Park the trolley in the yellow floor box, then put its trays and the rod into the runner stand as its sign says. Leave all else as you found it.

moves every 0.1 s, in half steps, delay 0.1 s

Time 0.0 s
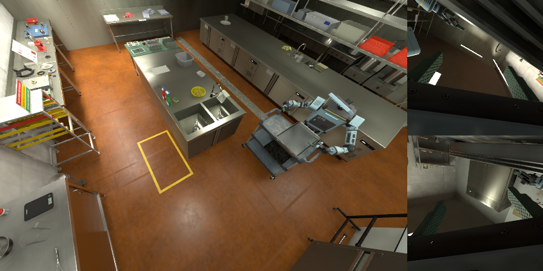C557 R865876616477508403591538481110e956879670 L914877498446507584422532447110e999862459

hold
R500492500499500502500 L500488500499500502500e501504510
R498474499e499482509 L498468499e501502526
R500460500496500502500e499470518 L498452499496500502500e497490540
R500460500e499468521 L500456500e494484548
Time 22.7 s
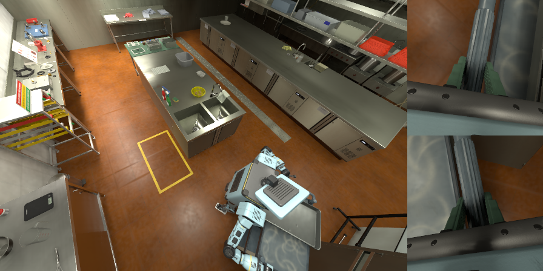C557 R679894155550582473453499412033e583857205 L784894351551582473453500412033e720854434

B471494501
B468493501
B464492501
B461491501
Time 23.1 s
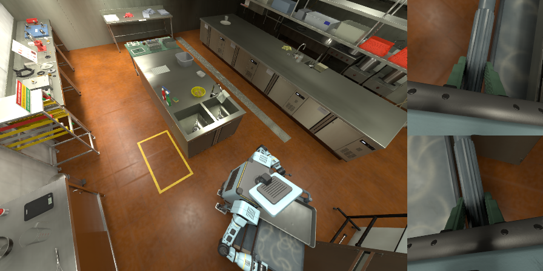C557 R668894159550582473453499411033e571857209 L771894355551582473453500412033e707854438

B459491502
B456490502
B453490502
B450489502
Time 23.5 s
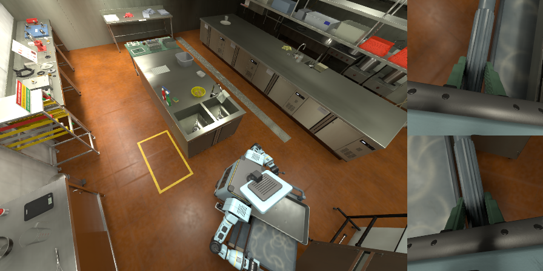C557 R651894164550582473454499411033e554857213 L753894360551582473454500411033e689854443

B447489502
B445488503
B444487503
B442487503
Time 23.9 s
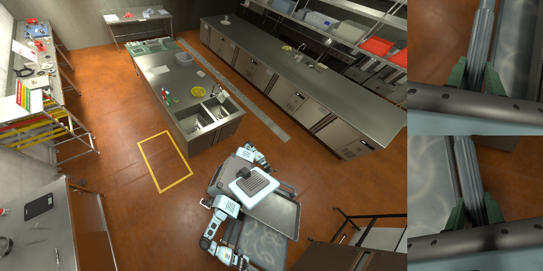C557 R629894170550582474454500411033e532857219 L731894368551582473454500411033e666854450

B439487502
B437486502
B435486503
B433485503
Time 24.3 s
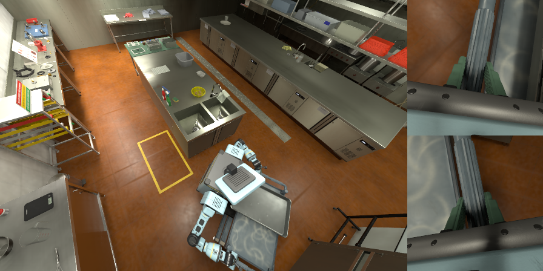C557 R605894177551582474455500411033e507857225 L705894375551582474455500411033e639854457

B433485503
B431485503
B430485503
B429484503
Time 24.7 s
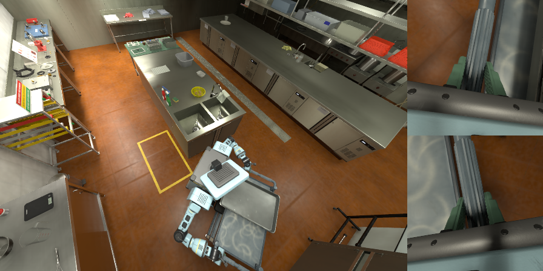C557 R577894185551582475456500410033e479857232 L675894384552582474456500410033e608854465

B428484503
B427484503
B425483503
B425483503
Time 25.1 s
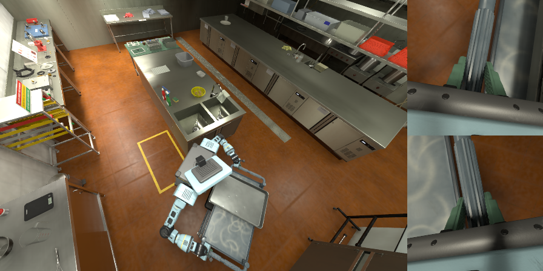C557 R547894193551582475457500410033e449857239 L643894393552582475457500410033e576854473

B425484503
B425484503
B426483503
B426483504
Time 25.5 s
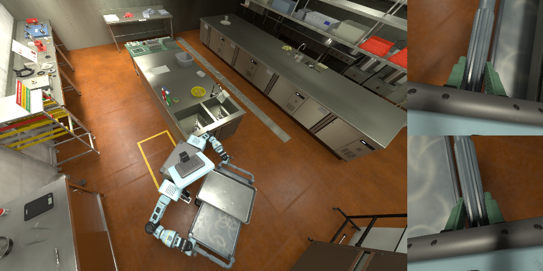C557 R516894201551582476458500409033e417857246 L610894402552582475457500410033e542854482

B426484504
B426484503
B426484503
B428484503
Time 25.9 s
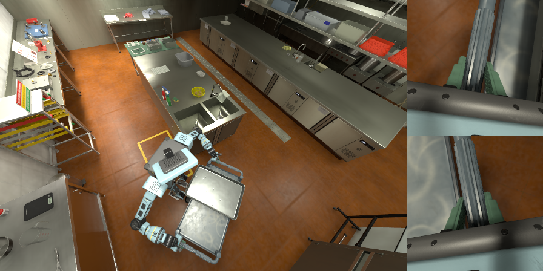C557 R485894208552582476459500409033e386857253 L578894410552582476458500409033e509854490

B429484503
B429484503
B431485503
B432485503
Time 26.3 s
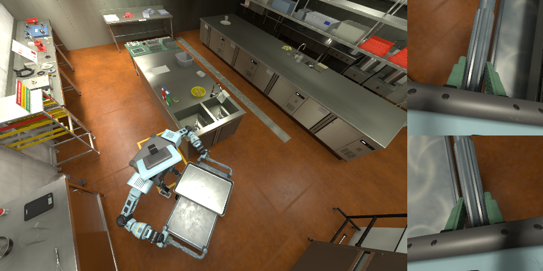C557 R455894215552582477459500409033e356857259 L546894418553582476459500409033e476854497

B433485503
B436486503
B438486502
B440487502
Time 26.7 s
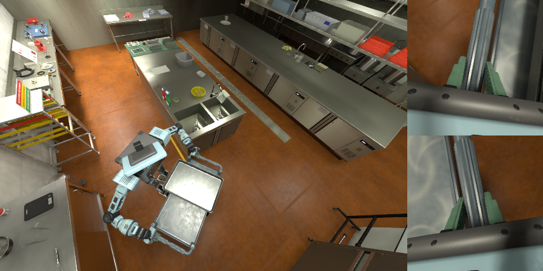C557 R427894222552582477460500408033e328857264 L516894425553582477460500408033e446854503

B441487503
B444488503
B446488502
B448488502
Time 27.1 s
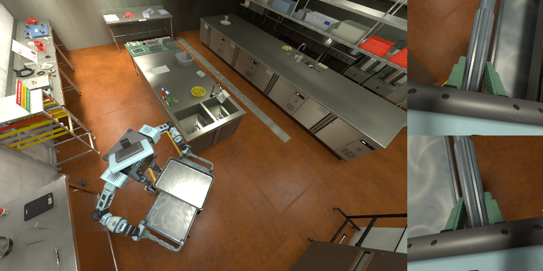C557 R403894227552582477461500408033e303857269 L490894431553582477461500408033e420854509

B451489502
B454490502
B456491502
B459491502
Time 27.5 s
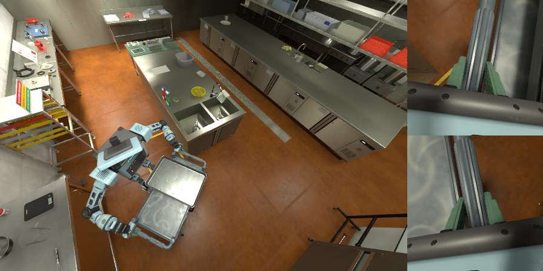C557 R382894231552582478462500408033e282857273 L468894436553582477461500408033e397854513

B462492502
B465492501
B468493501
B471494501
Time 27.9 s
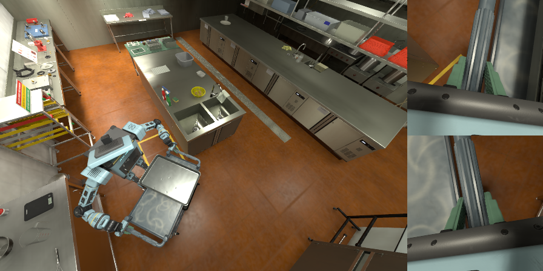C557 R366894235552582478462500408033e266857275 L451894440553582478462500408033e380854517

B475495501
B478495501
B481496501
B485496501
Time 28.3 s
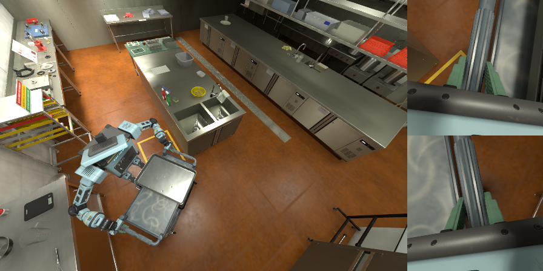C557 R355894237553582478462500407033e255857277 L439894442553582478462500408033e368854519

B488497501
B491498501
B495499500
hold
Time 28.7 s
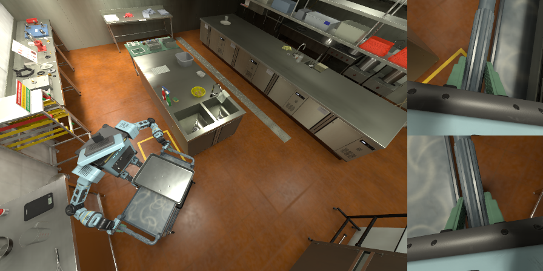C557 R350894238553582478462500407033e250857278 L434894444553582478462500407033e362854520

hold
hold
hold
hold
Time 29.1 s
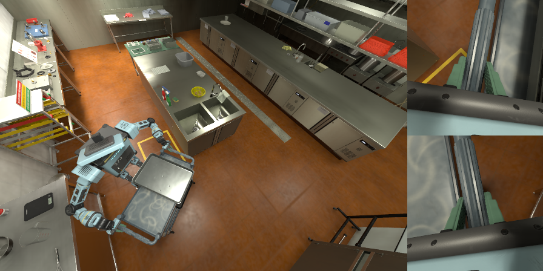C557 R350894238553582478462500407033e249857278 L433894444553582478462500407033e362854520

hold
B497500501
B489502505
B478504511
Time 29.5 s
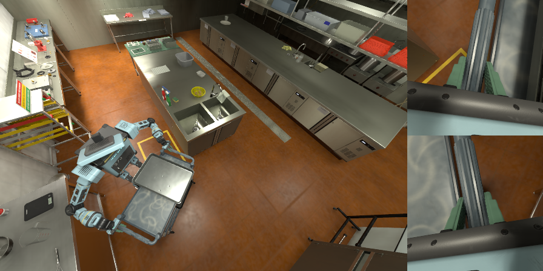C557 R350894238553582478463500407033e249857278 L433894444553582478462500407033e361854520

B467506517
B458508521
B450510525
B443511528
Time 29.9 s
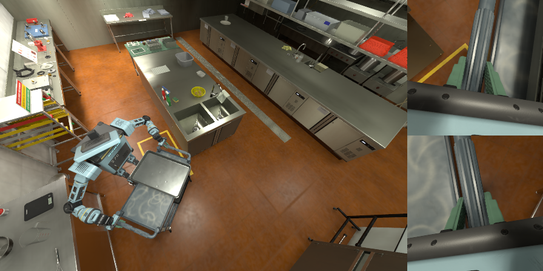C557 R345894249554582481467499405033e243857283 L417894458555582481467500406033e345854529

B438511530
B435511532
B433511533
B434511532
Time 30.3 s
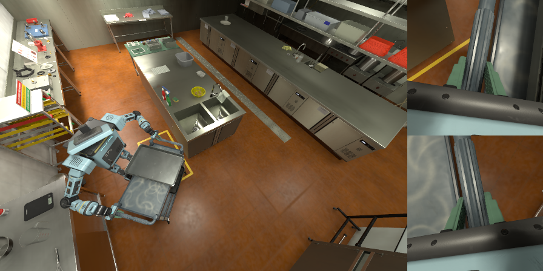C557 R336894268555582486477499403033e232857292 L388894484556581486476500403033e310854547

B436511531
B440510529
B447509527
B453508523
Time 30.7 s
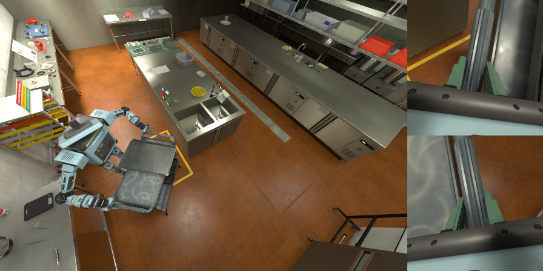C557 R323894286556582491486499401033e218857300 L355894506557581491485500401033e272854561

B462507519
B471506514
B482504509
B492502505
